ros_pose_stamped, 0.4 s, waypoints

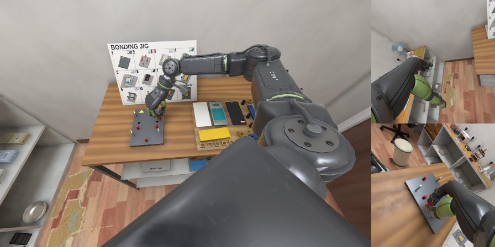R 457 -171 82, -1 -1 -100, 1 100 -1, 3, tips 15 37 124, 24 55 125, 6 55 125, -10 43 57, -22 41 52. L 402 369 478, 0 0 -100, -100 0 0, 96, tips 15 12 123, 21 -106 124, 4 -106 125, -13 -107 122, -28 -104 102. Base. Head -37 56. Camera 80 -41 582, 45 -33 -83, -60 -80 0
right_pose: {position: {x: 0.4572, y: -0.1709, z: 0.0820}, orientation: {x: -0.006, y: -1.000, z: 0.003, w: 0.006}}
right_gripper: {position: 0.0033}
right_thumb: {thumb_x: 0.0151, thumb_y: 0.0366, thumb_z: 0.1239}
right_index: {index_x: 0.0242, index_y: 0.0550, index_z: 0.1254}
right_middle: {middle_x: 0.0063, middle_y: 0.0546, middle_z: 0.1254}
right_ring: {ring_x: -0.0098, ring_y: 0.0425, ring_z: 0.0568}
right_little: {little_x: -0.0219, little_y: 0.0413, little_z: 0.0517}
left_pose: {position: {x: 0.4024, y: 0.3692, z: 0.4782}, orientation: {x: 0.707, y: -0.707, z: -0.001, w: 0.001}}
left_gripper: {position: 0.0960}
left_thumb: {thumb_x: 0.0151, thumb_y: 0.0120, thumb_z: 0.1231}
left_index: {index_x: 0.0211, index_y: -0.1056, index_z: 0.1242}
left_middle: {middle_x: 0.0040, middle_y: -0.1062, middle_z: 0.1253}
left_ring: {ring_x: -0.0125, ring_y: -0.1069, ring_z: 0.1215}
left_little: {little_x: -0.0281, little_y: -0.1044, little_z: 0.1022}
base: {forward: 0.0000, left: 0.0000, turn_left: 0.000}
head: {pan: -0.638, tilt: 0.981}

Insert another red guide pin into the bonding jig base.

right_pose: {position: {x: 0.4776, y: -0.1565, z: 0.0625}, orientation: {x: -0.016, y: -1.000, z: 0.003, w: 0.001}}
right_gripper: {position: 0.0000}
right_thumb: {thumb_x: 0.0152, thumb_y: 0.0441, thumb_z: 0.1214}
right_index: {index_x: 0.0230, index_y: 0.0503, index_z: 0.1238}
right_middle: {middle_x: 0.0058, middle_y: 0.0516, middle_z: 0.1239}
right_ring: {ring_x: -0.0099, ring_y: 0.0424, ring_z: 0.0570}
right_little: {little_x: -0.0215, little_y: 0.0412, little_z: 0.0523}
left_pose: {position: {x: 0.4022, y: 0.3696, z: 0.4779}, orientation: {x: 0.707, y: -0.707, z: -0.001, w: 0.001}}
